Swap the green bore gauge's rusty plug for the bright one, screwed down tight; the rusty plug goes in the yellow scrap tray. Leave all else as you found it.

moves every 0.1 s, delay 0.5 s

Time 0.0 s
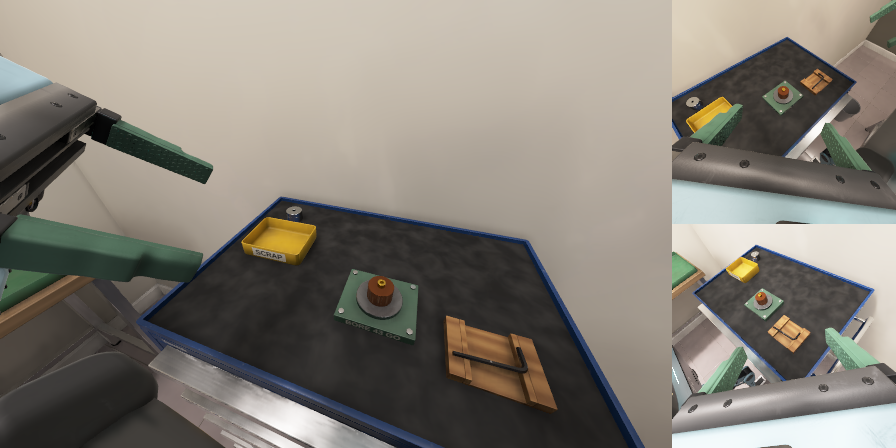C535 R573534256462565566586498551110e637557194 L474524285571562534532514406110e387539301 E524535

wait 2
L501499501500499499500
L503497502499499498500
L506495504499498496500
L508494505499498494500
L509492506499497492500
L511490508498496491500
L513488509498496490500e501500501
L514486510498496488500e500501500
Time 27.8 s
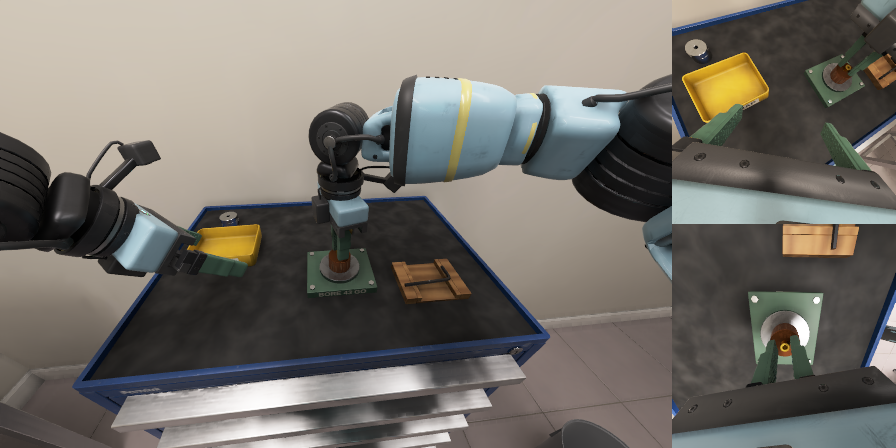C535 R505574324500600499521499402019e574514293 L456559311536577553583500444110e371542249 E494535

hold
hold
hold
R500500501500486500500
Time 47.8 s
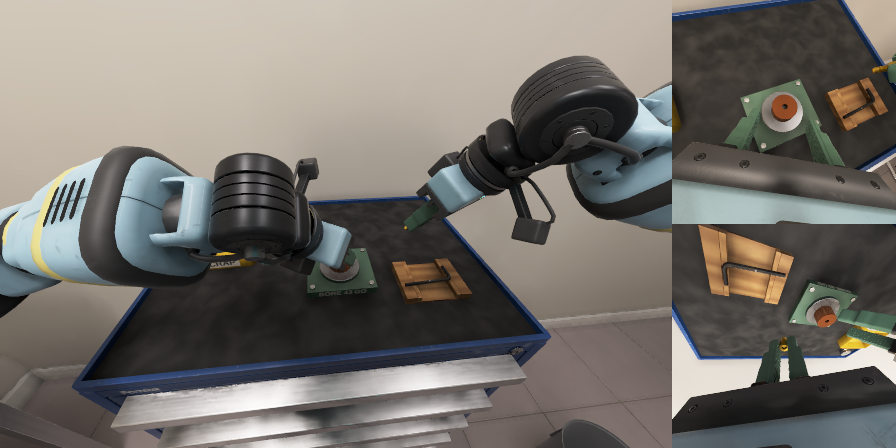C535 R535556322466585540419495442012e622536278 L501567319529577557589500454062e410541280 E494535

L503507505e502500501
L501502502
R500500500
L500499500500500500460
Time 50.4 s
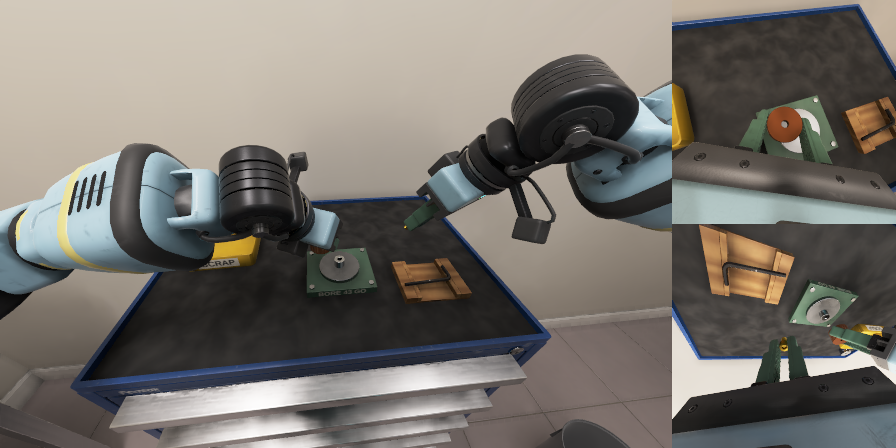C535 R535556322466585540419495442012e622536278 L490568330523577560593500464042e405541278 E494535

L446501513500489500500
L448502512500489501500
L456501510501490501500
L467500507501493500500
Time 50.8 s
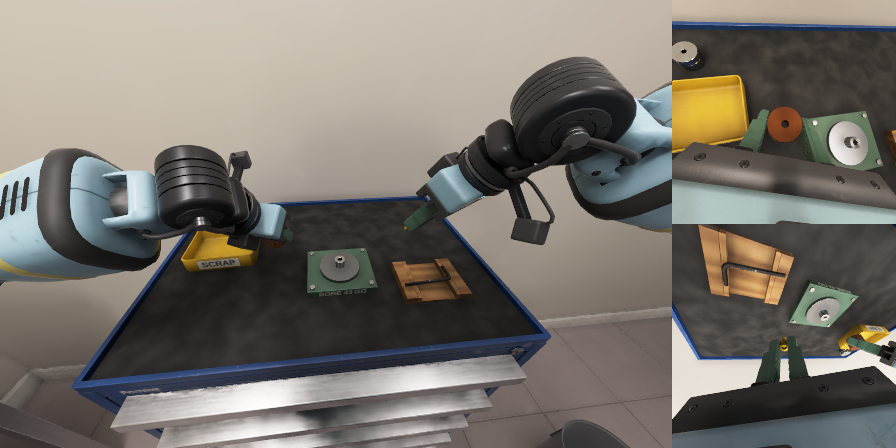C535 R535556322466585540419495442012e622536278 L466569336512577563598500481042e391542270 E494535

L483500504500496500500
hold
L501499500
hold
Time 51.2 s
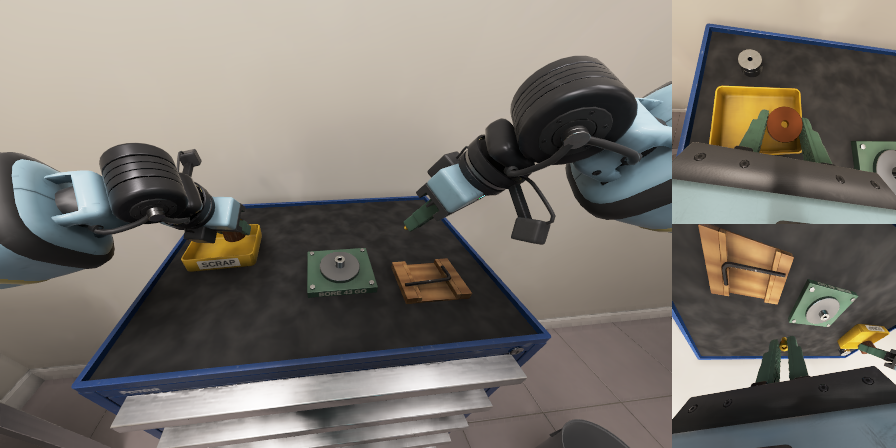C535 R535556322466585540419495442012e622536278 L446570341503577564600500496042e384543264 E494535

hold
hold
L500510504
L501521507
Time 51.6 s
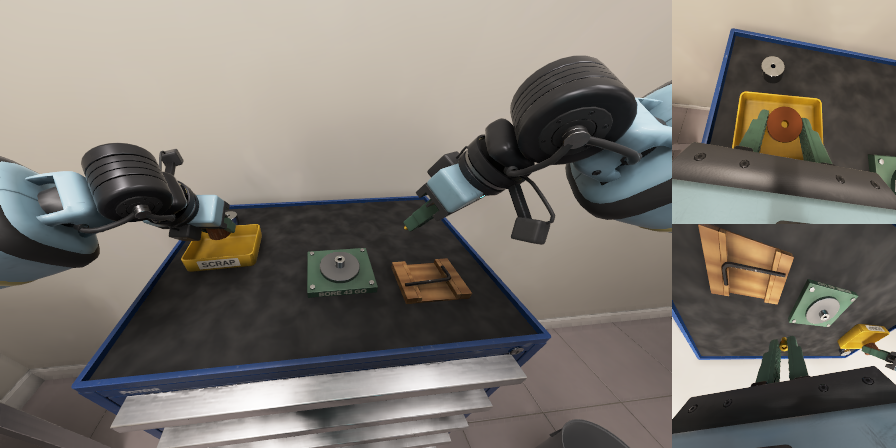C535 R535556322466585540419495442012e622536278 L440570342499577564600500501042e381544261 E494535

L500526505
L500524502e499509499
L500518500e498505498
L500511499500500500515
L500505499
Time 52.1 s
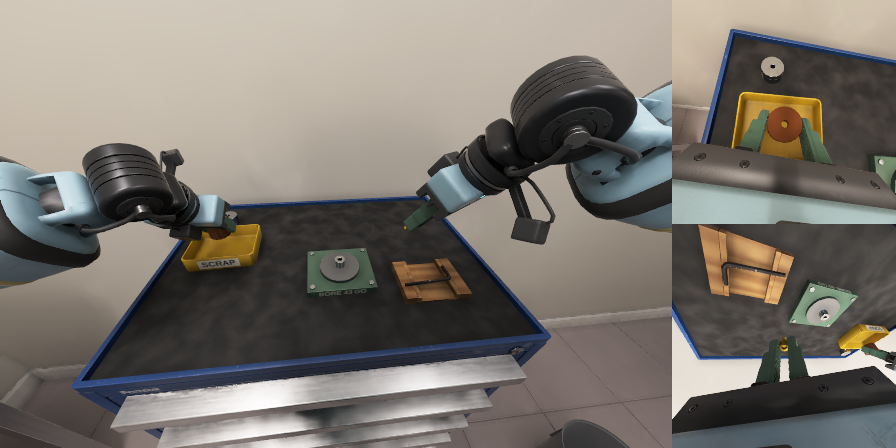C535 R535556322466585540419495442012e622536278 L440572343500577564600500501042e381545261 E494535

hold
hold
hold
hold
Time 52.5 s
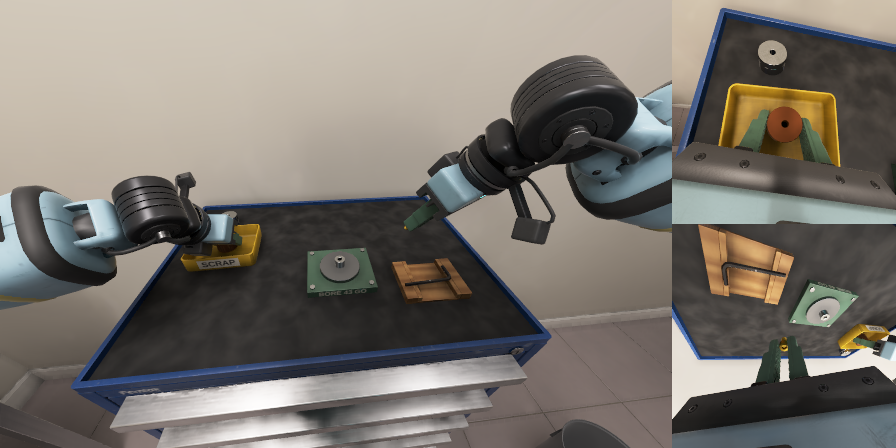C535 R535556322466585540419495442012e622536278 L440582345499577564600500501042e381549261 E494535

L500492500
L500484499
L500475498
L500470499500500500503
L497469505
